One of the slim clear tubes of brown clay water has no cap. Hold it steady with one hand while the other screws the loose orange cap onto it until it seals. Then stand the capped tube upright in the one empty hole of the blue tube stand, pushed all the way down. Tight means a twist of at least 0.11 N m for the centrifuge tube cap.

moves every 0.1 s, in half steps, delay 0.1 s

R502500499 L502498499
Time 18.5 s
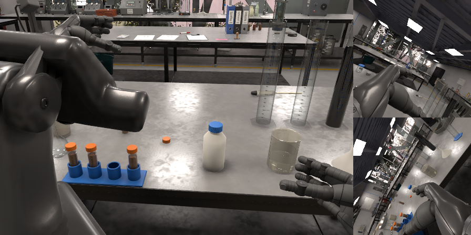C527 R549573341419498559557522579096t515488623i521606624m504606625r487607622l472604602e567639256 L462529415589520541531538413096t515512623i521394624m504394625r487393622l472396602e387588409

hold
Li501500500r500511501l500502501
R501498498 Li502500500m501500500r500542494l502524507
Li502500500m502500500r502563467l506554496
Lr503550448l507561468
Ll505538455
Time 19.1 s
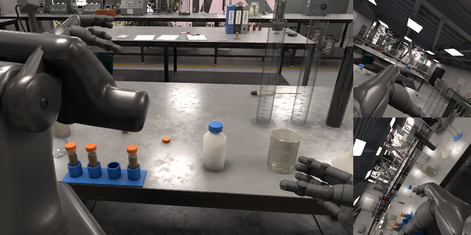C527 R549573341419498559557522579096t515488623i521606624m504606625r487607622l472604602e567639256 L461529415589520541531538413096t515512623i523395624m505394625r488451602l476439605e388588409

Ll501510465
Ll500500486
Lr500500498l500498495
Lr500499496l500499497
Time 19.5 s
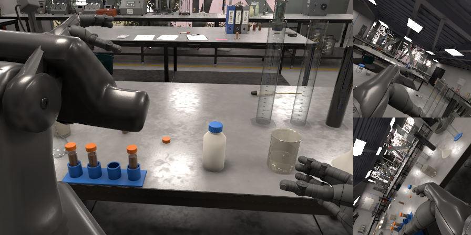C527 R549573341419498559557522579096t515488623i521606624m504606625r487607622l472604602e567639256 L461529415589520541531538413096t515512623i523394624m506394625r490461570l478462563e388588409

Ri501500500r500489501l500498501 Lr500499496
Ri502500500m501500500r500458494l502476507
Ri502500500m502500500r502437467l506446496
Rm502500500r503450448l507440468
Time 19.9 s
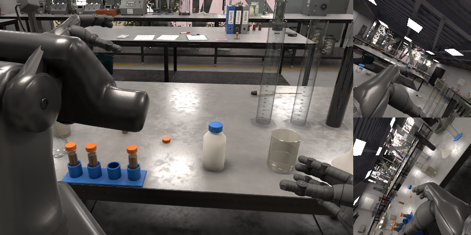C527 R549573341419498559557522579096t515488623i522605624m504606625r487589622l472597606e567639256 L461529415589520541531538413096t515512623i523394624m506394625r490460566l478461560e388588409

Rl505462455
Rl501489465
Rl500500486
Ri500498501r500501495l500501494 Li500502501
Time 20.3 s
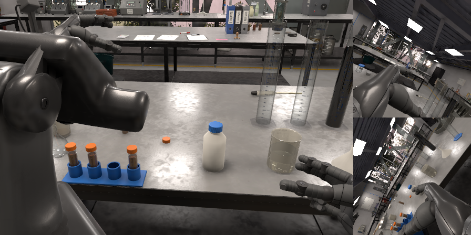C527 R549573341419498559557522579096t515488623i523606624m506606625r490539571l478538564e567639256 L461529415589520541531538413096t515512623i523394624m506394625r490460566l478461560e388588409

R496504507t500506501i500491501m500494500 L510502503497498505500t500494501i500509501m500506500
R489512520502500499500t500511501i500486501m500488500 L522508512489492510500t500489501i500514501m500512500
R478522536503500495500t500512501i501488500m500488500 L535516526480486513500t500488501i501512500m500512500e394378398
R471530548503500495500t500513500i501490500m500488500 L546526537475482518500t500487500i501510500m500512500
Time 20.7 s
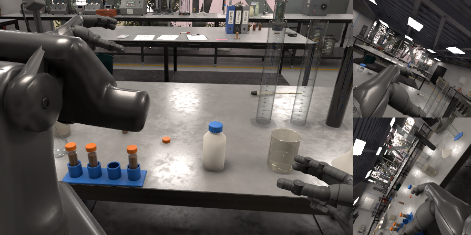C527 R547575344419498559557521579084t515496624i523593626m506597625r490540566l478539560e565641258 L464531417587525543533535412084t515504624i523407626m506403625r490460566l478461560e375576398

R462540565502500494500t500512500i500489500m500488500 L560536547474482520500t500488500i500511500m500512500
R458548580503500495500t500513500i500490500m500488500 L569546561474482522500t500487500i500510500m500512500e528374464
R453554591503500495500t500506500i500496500m500495500 L565558577474482522500t500494500i500504500m500505500
R451556593503500495500t500504500i500497500m500495500 L548566587474482522500t500496500i500503500m500505500
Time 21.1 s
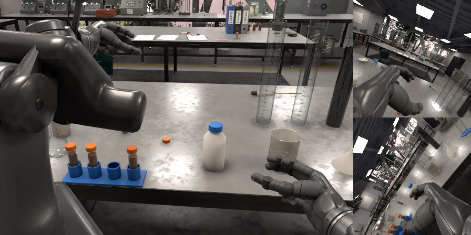C527 R539583358419500559558517580056t515511624i524581626m506583625r490540566l479539560e559646267 L475539428576545547540524412055t515489624i524419626m506417625r490460566l478461560e377549388

R449556592502500494500t500503500i500497500m500498500e452528556 L522568590472480522500t500497500i500503500m500502500
R448552590502500494500t501514499i499492499m500492499r500500498l501501498e465518547 L496568588472480522500t501486499i499508499m500507499r500500498l501500498
R448552590503500495500t500501500i500499500m500499500r500500499l500501500e489498532 L478568585474480522500t500499500i500501500m500501500r499500500l501500500
R448554590504500493500i500502500r500500501e512482524 L466568584474480520500i500498500r500500501
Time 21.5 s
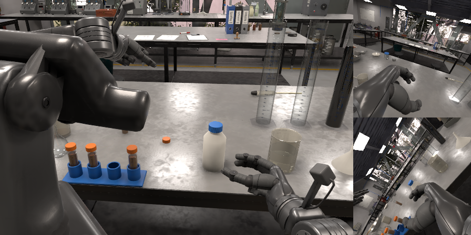C527 R528595377419502558558513581042t516520624i523575625m506577625r490540565l479539559e552649276 L477554446561565545549513414042t516480624i523425625m506422625r490460565l479461559e385543391

R450556588504502493500r500500501l500500501e517474529 L460566583474480522500r500500501l500500501
R452556589502502494500i500502500e503480542 L458566582474480522500i500498500
R452554589503500495500 L458564582474480522500
R450554590503500495500 L458564582474480522500
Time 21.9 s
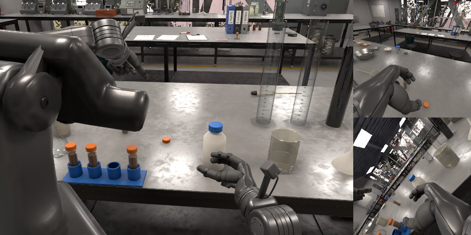C527 R517606395419505558558508581050t515515624i524579625m506579625r490540566l479539560e553645284 L468569463545581539559506420049t515485624i524421625m506421625r490460566l479461560e390542395

R450556590503500495500 L456564582474480522500
R451554586502502494500 L456564582474482522500
R456550575502502494500e471486555 L456566582479484517500
R462544560503502495500e492474546 L456566580489490510500
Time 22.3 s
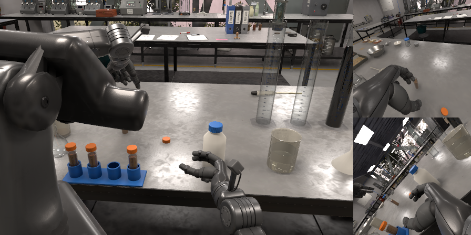C527 R506618413419507558558504581050t515514624i524579625m506579625r490540566l479539560e544645296 L458583480527592526569500427050t515486624i524421625m506421625r490460566l479461560e401542401

R474534543503500495500e502472533 L455568577497496503500
R482524528503500495500e497480526 L454570573
R490512516e495490517 L459566564
R497506505501502498500e497496510 L468560550
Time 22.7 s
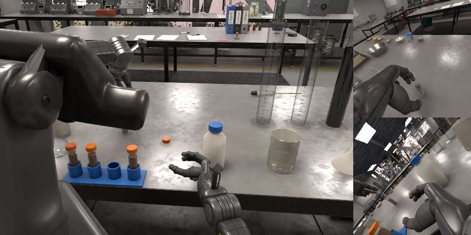C527 R500624422419508558558500582050t515514624i524579625m506579625r490540566l479539560e545640301 L449598496524594523571499430050t515486624i523421625m506421625r490460566l479461560e403550407

Re497498503 L482548530
L491536512
L498520501
L499510498
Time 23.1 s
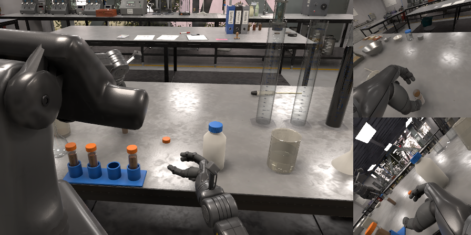C527 R500625423419509558558500581050t515514624i524579625m506579625r490540566l479539560e545640301 L445608502524594524571500429050t515486624i523421625m506421625r490460566l479461560e403553409

hold
hold
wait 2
L499494496
R499494496 L500492494
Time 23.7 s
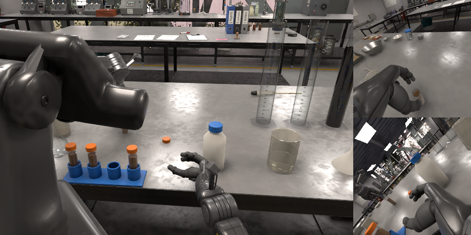C527 R500625423419509558558500581050t515514624i524579625m506579625r490540566l479539560e545640301 L445608502524594524571500430050t515486624i523421625m506421625r490460566l479461560e403554409

L500492494
hold
R501498496
hold
hold
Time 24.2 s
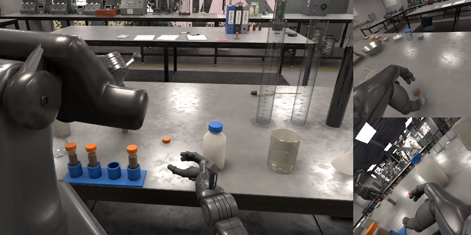C527 R500625422419509558558500581050t515514624i524579625m506579625r490540566l479539560e545640301 L445608502524594524571500430050t515486624i523421625m506421625r490460566l479461560e403553409

L498512501t500495500i500504500m500504500
L495530505t500496500i500502500m500502500
L495544505t500492499i500504499m500504499r500500498l500500498
L498548501t500499500i500501500m501501500r500500499l501500500
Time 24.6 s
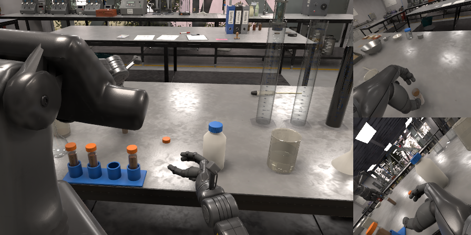C527 R500625422419509558558500581050t515514624i524579625m506579625r490540566l479539560e545640301 L444613503524594524571500430042t515481624i523424625m506424625r490460566l479461559e403555410

L501550498t500495500i500503500m500503500l500500499
L499548496t500501500i500501500m500501500r500500501l500500501
L499534496t500496500i500502500m500502500
L499520496t500502500i500499500m501500500
